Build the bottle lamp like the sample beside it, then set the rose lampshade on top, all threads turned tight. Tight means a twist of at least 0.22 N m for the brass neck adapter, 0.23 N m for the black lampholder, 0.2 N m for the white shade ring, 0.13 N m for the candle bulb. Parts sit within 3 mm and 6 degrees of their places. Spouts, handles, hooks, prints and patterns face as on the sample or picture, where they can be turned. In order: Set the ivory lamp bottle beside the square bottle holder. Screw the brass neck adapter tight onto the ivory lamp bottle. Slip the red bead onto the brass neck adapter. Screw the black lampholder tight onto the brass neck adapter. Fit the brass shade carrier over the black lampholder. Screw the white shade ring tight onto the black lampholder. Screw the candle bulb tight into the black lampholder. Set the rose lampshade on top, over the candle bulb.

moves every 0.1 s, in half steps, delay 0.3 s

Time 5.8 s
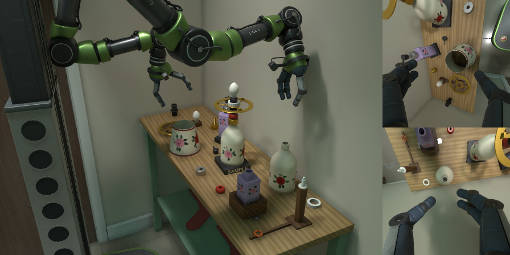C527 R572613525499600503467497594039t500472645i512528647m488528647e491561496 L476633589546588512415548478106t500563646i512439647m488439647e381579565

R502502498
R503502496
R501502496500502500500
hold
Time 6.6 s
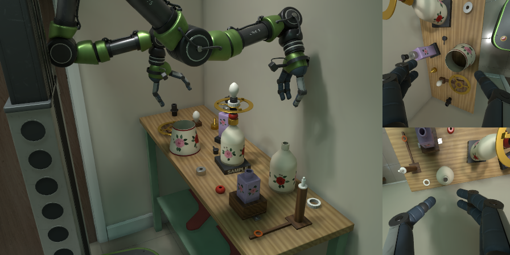C527 R572613524499600503467497594039t500472645i512528647m488528647e492561496 L476632589546588512415548478106t500563646i512439647m488439647e381579565

hold
R498506498e502506500 L498506498e502508500
R498520498e502520500 L498520498e502522500
R498538498e502536500 L498538498e502540500
R498554500e502548500 L498556500e502550500
R498566500e502554500 L498566500e502556500
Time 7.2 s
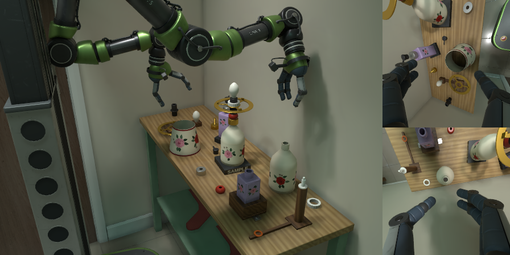C527 R572614524499600503467497594039t500472645i512528647m488528647e492562496 L476633589546588512415548478106t500563646i512439647m488439647e381580565

R498564500e502556500 L498564500e502558500
R498562498e502556500 L498562498e502558500
R498556498e502556500 L498556498e502558500
R498558498e502556500 L498556498e502558500
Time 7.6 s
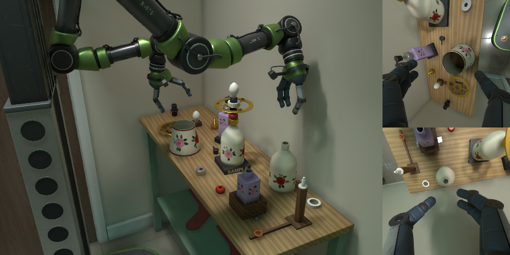C527 R572623524499600503467497594039t500472645i512528647m488528647e492570496 L476642589546588512415548478106t500563646i512439647m488439647e381588565

R498556498e502556500 L498556500e502558500
R498554500e502556500 L498554500e502558500
R498554500e502556500 L498554500e502558500
R498548500e502556500 L498550500e502558500
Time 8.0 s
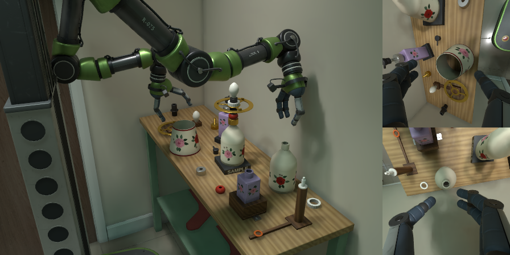C527 R572632524499600503467497594039t500472645i512528647m488528647e492579496 L476651589546588512415548478106t500563646i512439647m488439647e381597565

R498538498e502552500 L498538498e502554500
L498522498
hold
hold
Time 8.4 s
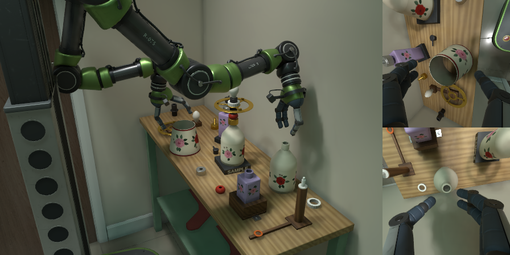C527 R572641524499600503467497594039t500472645i512528647m488528647e492588496 L476660589546588512415548478106t500563646i512439647m488439647e381606565

hold
R496504499
R496520499
R494540499
R494558499
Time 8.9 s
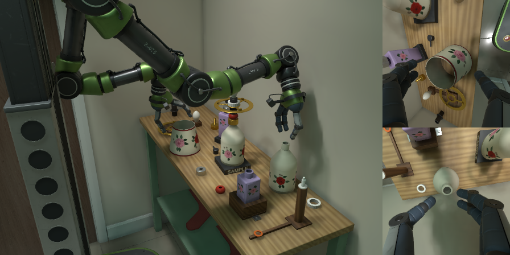C527 R572643524499600503467497594039t500472645i512528647m488528647e492590496 L476662589546588512415548478106t500563646i512439647m488439647e381609565

R494566499
R496558501
R496546501
R498528500
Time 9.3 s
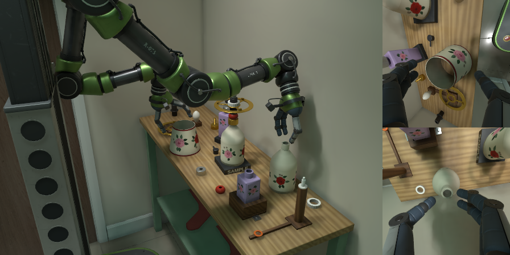C527 R572650524499600503467497594039t500472645i512528647m488528647e492590496 L476662589546588512415548478106t500563646i512439647m488439647e381609565

hold
hold
hold
hold
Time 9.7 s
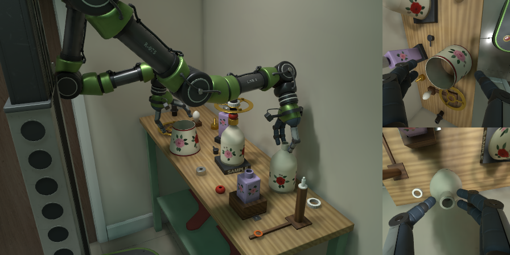C527 R572656524499600503467497594039t500472645i512528647m488528647e492590496 L476662589546588512415548478106t500563646i512439647m488439647e381609565

Rt500508500i500492500m500492500
Rt500512500i500488500m500488500
R498498500t500509500i500492500m500492500
Rt500507498i500495499m500495499
Rt500515494i500489496m500488496
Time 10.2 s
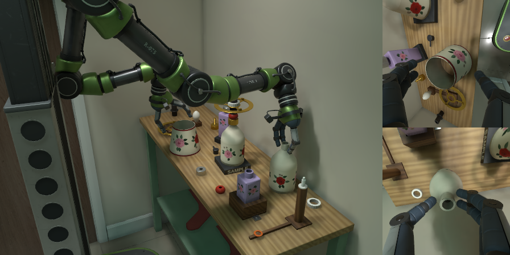C527 R572657524499600503467497594028t500477645i512522647m488522647e492590496 L476662589546588512415548478106t500563646i512439647m488439647e381609565

R498498500500502500500t500523489i500482493m500482493
Rt500524488i500482492m500481492
R498494502t500524488i500482493
R498480502
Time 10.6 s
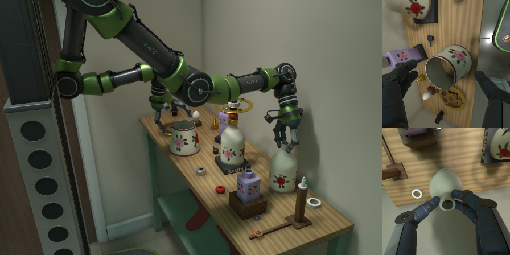C527 R572657524499600503468497595017t500482644i512517646m488517646e492590496 L476662589546588512415548478106t500563646i512439647m488439647e381609565

R494464501t500523489
R482460501500494500500m500481492
R463458502500490498500
R439458503500484498500
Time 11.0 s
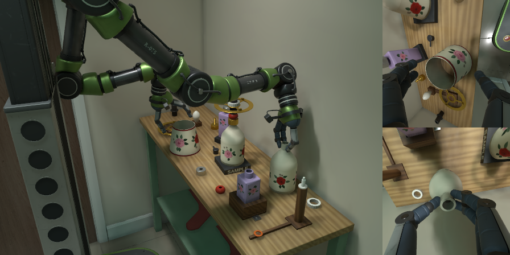C527 R571656524498600503468497595016t500483644i512516646m488517646e492590496 L476662589546588512415548478106t500563646i512439647m488439647e381609565

R421462502500482500500
R419468501500482500500
R427478501500482500500
R449500500t500522490i500483493m500482493
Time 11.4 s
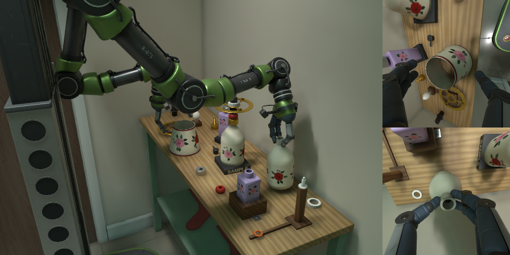C527 R564651525499600503462497592016t500483644i512516646m488517646e484596494 L476662589546588512415548478106t500563646i512439647m488439647e381609565

R470520499502492500500
R486532500
R494532501
R496520499t500520491i500484493
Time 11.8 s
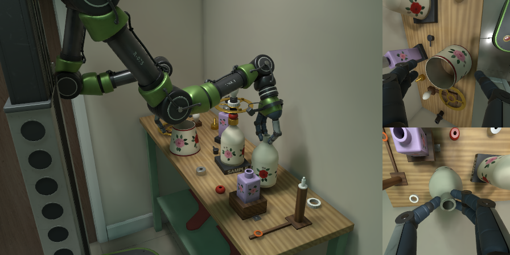C527 R555651525499600503455497589016t500483644i512516646m488517646e476602491 L476662589546588512415548478106t500563646i512439647m488439647e381609565

R496508499
R496498499m500483492
Rm500483493
Rt500519492i500485494
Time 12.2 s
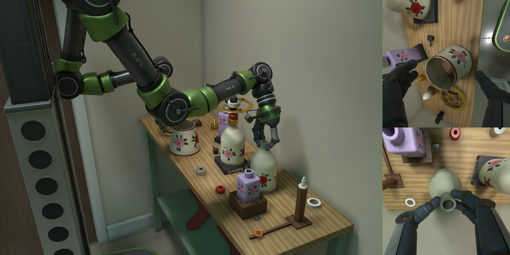C527 R554656525498600503454496589016t500483644i512516646m488517646e475602491 L476662589546588512415548478106t500563646i512439647m488439647e381609565

hold
R498500500t500515494i500488495m500487495 L498500500498498500500t500496500i500503500m500503500
Rt500505498i500496499m500496499 L500498498494486497500t500488500i500511500m500511500
R498500500t500499500i500501500m500501500 L501496494488472496500i500511500m500511500
Rt500498500i500502500m500502500 L505494493483462493500t500489500i500511500m500511500
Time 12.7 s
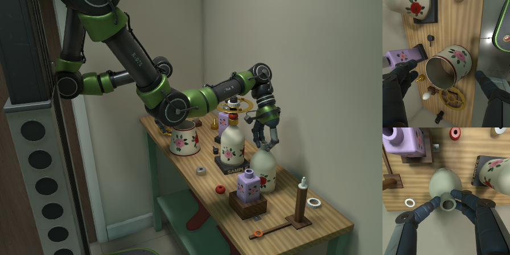C527 R554656525498600504454496589017t500483644i512516646m488517646e475602491 L476662589546588512415548478106t500563646i512439647m488439647e381609565

Rt500498500i500503500m500504500 L507494493479456493500t500489500i500511500m500511500
Rt500497500i500504500m500505500 L509492495479454495500t500489500i500511500m500511500
R498500500t500488500i500513500m500512500 L509492497479454495500t500489500i500512500m500512500
R496492499t500478499i500520500m500519500 L510490502478454497500t500488500i500512500m500512500
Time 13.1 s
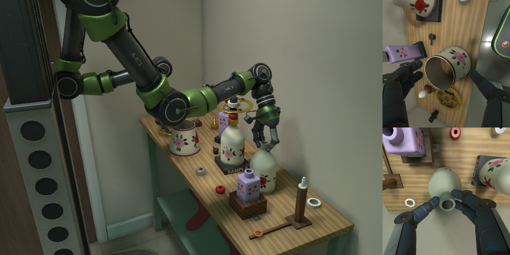C527 R554656525499600504454496589022t500479645i512518646m488518646e475602491 L476661588546588513420548463082t500550646i512451647m488451647e382609564

R494482497t500469498i500526500m500525500 L510490504476454496500t500496500i500503500m500503500
R496470497t500472500i500528500m500528500 L511488506476454496500t500487497i500509498m500509498
R496464497t500479501i500525500m500525500 L513488510478454499500t500498499i500502499m500502499
R498462498500502498500t500489501 L516488515478454501500t500488498i500510499m500510499
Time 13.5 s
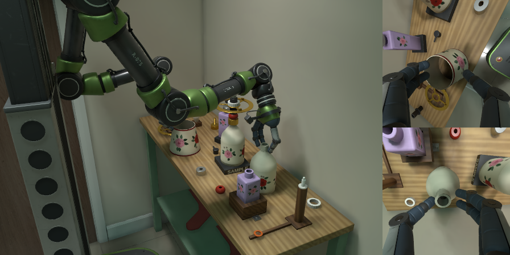C527 R554656526498600504454496589052t500463645i512532647m488532647e475602491 L478660588545588514434544439054t500536646i512465647m488465647e383609563

R495466495503502494500 L519488519477454503500t500501501i500499501m500499501
R491476493506500489500 L520488525477454503500t500502501i500500501m500500501
R485490492509500483500 L522488530477454504500
R481500489509500479500 L523490536479454505500i500499500m500499500
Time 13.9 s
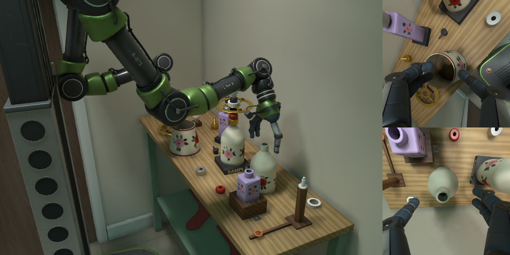C527 R554650526499600504454496589105t500438646i512560647m488560647e475602491 L480659590542590514452535420040t500528644i512471646m488471646e387610562

R480508489512500478500 L522492540479454505500
R480510487512500476500 L525496546481454505500t500501500
R480510487512498476500 L526498551481452507500
R480510489512498476500 L528502557481452507500
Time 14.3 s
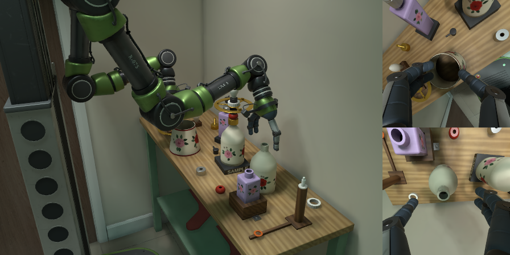C527 R552649524508599508454497589107t500437646i512561647m488561647e468606486 L484657595536592513473523406045t500532645i512469647m488469647e394612563

R481508489512498478500 L529502561483452507500
R481508489512500478500 L529504563483452507500
R481508489512500478500 L528506565485452508500
R480508489512500476500 L530510567485452508500
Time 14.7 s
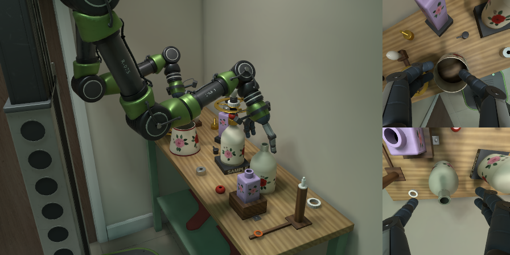C527 R550651523522596515453497588107t500437646i512561647m488561647e459610481 L489657604528595511501511401046t500532645i512469647m488469647e402613567

R481506489512500476500 L532510568485452508500
R480506489514500476500 L534510570486452510500
R481508489514500476500 L534512570488452510500
R481508489512498476500 L536512568488452510500
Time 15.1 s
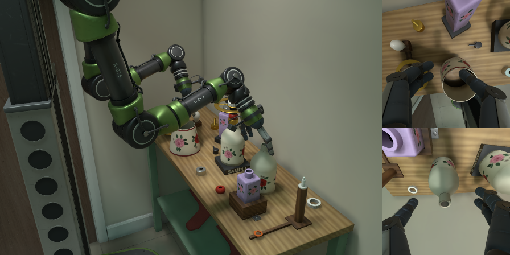C527 R547652521534592521452498588107t500437646i512561647m488561647e451612475 L494659615521597509527503404046t500532645i512469647m488469647e411614573

R481508489512498476500 L538514569490450511500
R480508489512500478500 L540514567490450511500
R478508486512500478500 L542514565492450511500
R476508486512500478500 L547514560494450511500
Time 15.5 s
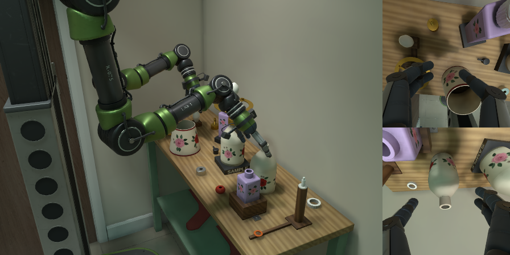C527 R545653520544586526452498588107t500437646i512561647m488561647e442613469 L499661624514599506548499412046t500532645i512469647m488469647e419613580

R476510486512500476500 L552514559494450511500
R474510486512500476500 L556516553496452512500
R474510484512500476500 L561516550496452512500
R478512484512500478500 L562522544498452512500
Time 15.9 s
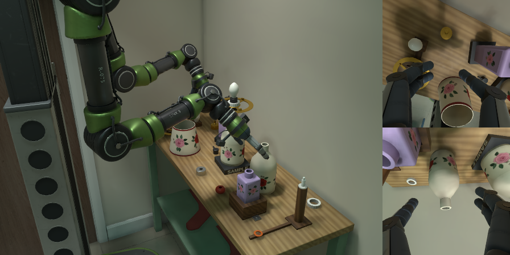C527 R542654519554578531452499588107t500437646i512561647m488561647e434613462 L506664635506600504570499429046t500532645i512469647m488469647e427611588

R482516487512500478500 L559530538500452512500
R491516494509500483500 L544536527500460510500
R498514500 L528538517501470506500
R502510500 L513528508
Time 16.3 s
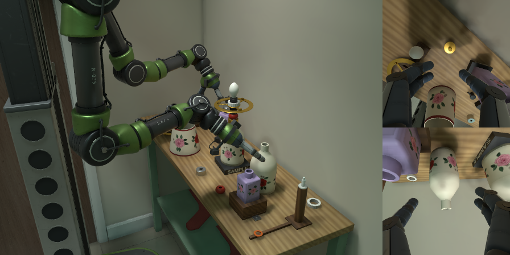C527 R539656517564568535452500588107t500437646i512561647m488561647e427613457 L515667643498600503586503450046t500532645i512469647m488469647e437607595

hold
L500506500
hold
hold
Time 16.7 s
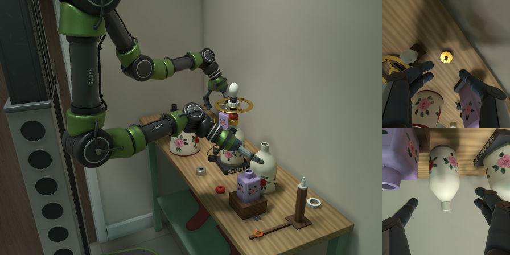C527 R539658517568563537452500587107t500437646i512561647m488561647e427612456 L520673646493600502593507464046t500532645i512469647m488469647e441605597

L498498498
hold
R498508500e500510500 L498506498e500510500
R498520500e500522500 L498520498e502522500
R498530500e500532500 L498530500e502532500
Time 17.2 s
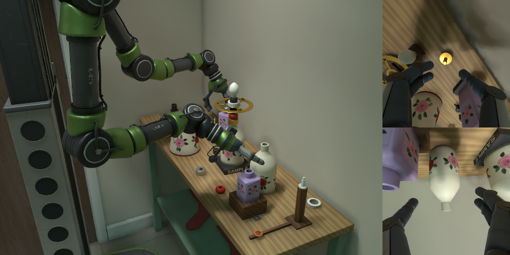C527 R539658517568563537452500588107t500437646i512561647m488561647e427612456 L520673646493600502593507465046t500532645i512469647m488469647e441605597

R498526498e500530500 L498526500e502528500
R500516498
hold
L498500498
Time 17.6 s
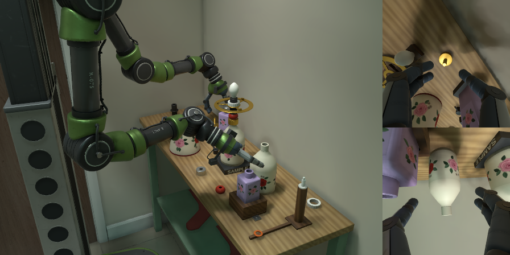C527 R539662517568563537452500588107t500437646i512561647m488561647e427616456 L520677646493600502593507465046t500532645i512469647m488469647e440609597

hold
hold
R512512504502498498500 L498516498
R527526510 L496534499
R540542516 L494552499
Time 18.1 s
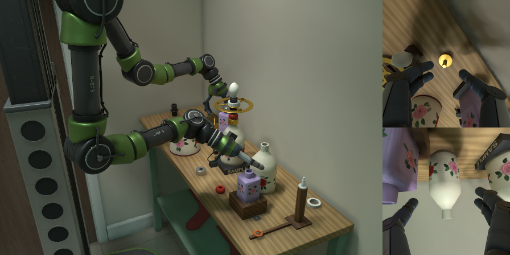C527 R539663517568563537452500588107t500437646i512561647m488561647e427617456 L520678646494600502593507465046t500532645i512469647m488469647e440610597

R549548522 L494562501
R551548524 L494564501502498500500
R549544524 L494560501
R539536520 L494550499
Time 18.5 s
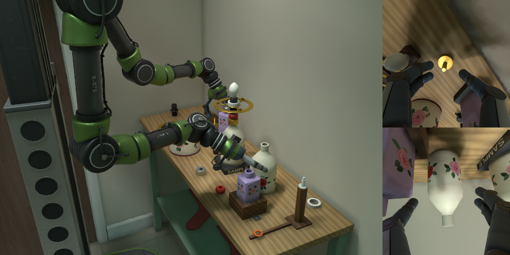C527 R544668519568563539451500587107t500437646i512561647m488561647e431618460 L520685646493600502593507465046t500532645i512469647m488469647e441610597

R530528517 L494536499
R517516509 L496522497
R509508506
hold
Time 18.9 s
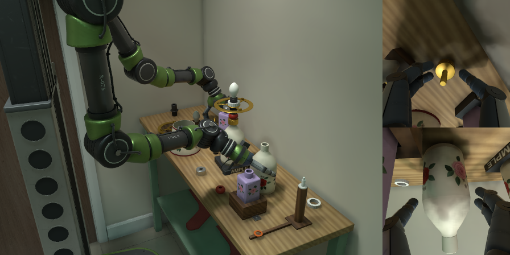C527 R551675522568563539451500587107t500437646i512561647m488561647e438618465 L519694646493600503594507465046t500532645i512469647m488469647e443609599

R500500500
hold
hold
Rt500508500i500492500m500493500 Lt500493500i500508500m500508500
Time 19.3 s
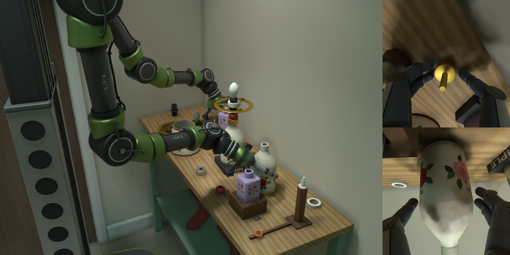C527 R552676523568563539451500587107t500437646i512561647m488561647e439618467 L519695646494600503594507465046t500532645i512469647m488469647e443608599

Rt500512500i500489500m500489500 L498502500500502500500t500497500i500503500m500503500
Rt500512500i500489500m500489500 Lt500489497i500509498m500509498
Rt500510500i500490500m500490500 Lt500479493i500516495m500516495
Ri500495500m500497500 Lt500474490i500520493m500520493
Rt500517500i500487500m500489500 L498494500t500478492i500518495m500518495
Rt500528498i500479500m500480500 L498470498t500478492i500519494m500519494
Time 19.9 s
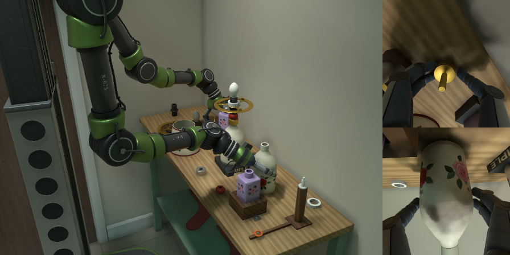C527 R553676523568563539451500587088t500447645i512552647m488552647e439618467 L519695646494600503593507465033t500525644i512475646m488475646e443608599

Rt500529497i500478499 L499440496
Rt500531496i500475498m500477498 L498404490503500496500
L497376481505500495500
L498358471507500493500
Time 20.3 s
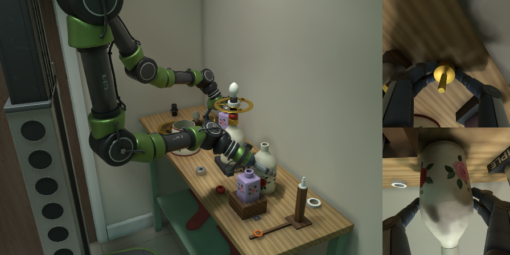C527 R553676523568563538451500587085t500449645i512551647m488550647e439618466 L519692646494600503593507465028t500522643i512476645m488477645e442609598

L499350465507498491500
L505350458507498491500
L510352451507498491500
L519356444507500491500
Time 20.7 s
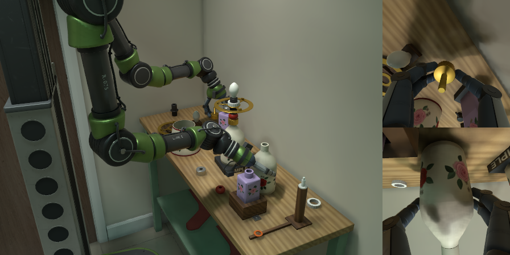C527 R553676523568563539451500587084t500449645i512551647m488550647e439618466 L519675644497600505593505465028t500522643i512476645m488477645e436613592

L524362435507500491500
L534370426507500493500
L542378415505500495500
L551388405505502495500
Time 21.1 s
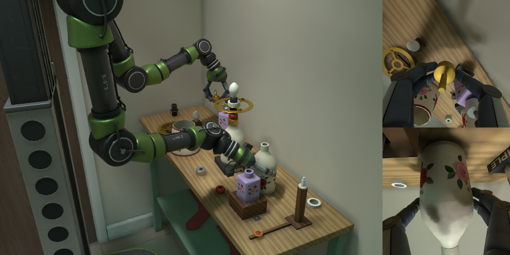C527 R553676523568563538451500587084t500449645i512551647m488550647e439618467 L521652636502599510594501466028t500522643i512476645m488477645e434614588

L557400396505502497500
L560414388505502497500
L563424380
L564436374502504498500
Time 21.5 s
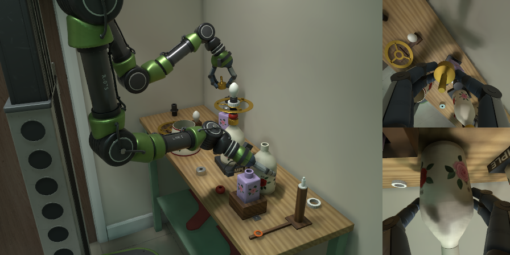C527 R553676523568563538451500587084t500449645i512551647m488550647e439618467 L529631621506599514594499465028t500522643i512476645m488477645e439613586

L565446370
L565458367502506500500
L564466364500506502500
L562476362499506504500
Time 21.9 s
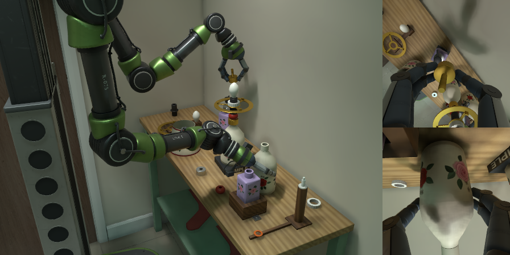C527 R553676523568563538451500587084t500449645i512551647m488550647e439618467 L538621604507599515593499464028t500522643i512476645m488477645e448610582

L560484360497506504500
L555498357497508506500
L549508356495510505500
L539522354495510507500
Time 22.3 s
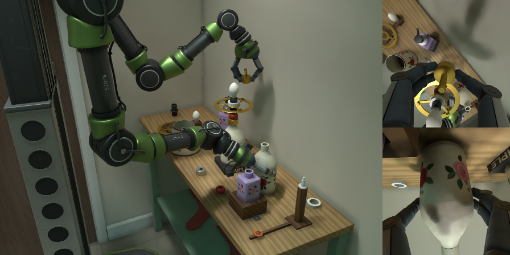C527 R553676523568563539451500587084t500449645i512551647m488550647e439618467 L548616583505599516592501461028t500522643i512476645m488477645e457606575

L531534355493512509500
L516548359491512509500
L505558363491512509500
L492570369491512509500
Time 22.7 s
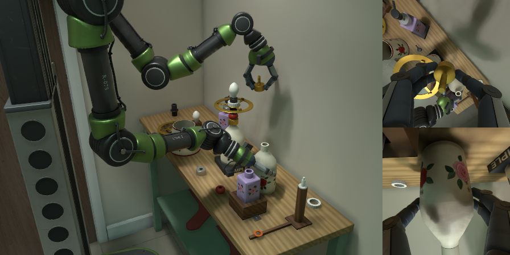C527 R553676523568563539451499587084t500449645i512551647m488550647e439618467 L557619557501599513590504456028t500522643i512476645m488477645e463602566

L485574376489512508500
L481576392489512506500
L479574412491510507500
L483566439
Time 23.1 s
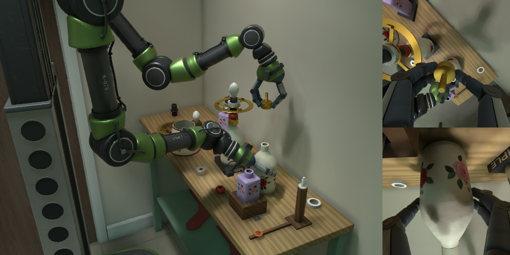C527 R553676523568563539451499587084t500449645i512551647m488550647e439618467 L557628539497600509587507451028t500522643i512476645m488477645e464601559

L488556462496504501500
L493536483
hold
L494506497
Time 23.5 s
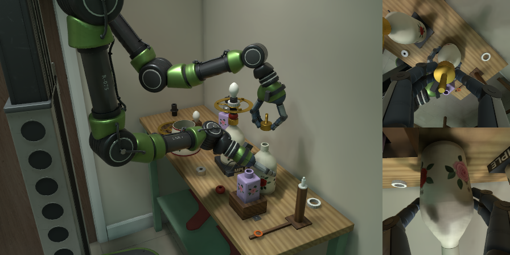C527 R553676523568563539451499587084t500449645i512551647m488550647e439618467 L554641524494600505584508446028t500522643i512476645m488477645e462601556

L496500499
hold
hold
hold
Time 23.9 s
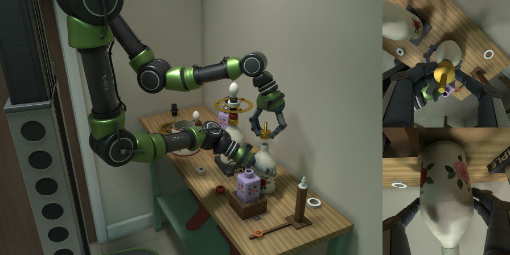C527 R553676523568563539451499587084t500449645i512551647m488550647e439618467 L554643523494600504584507446028t500522643i512476645m488477645e461602556

hold
hold
L497496504
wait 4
L498508500
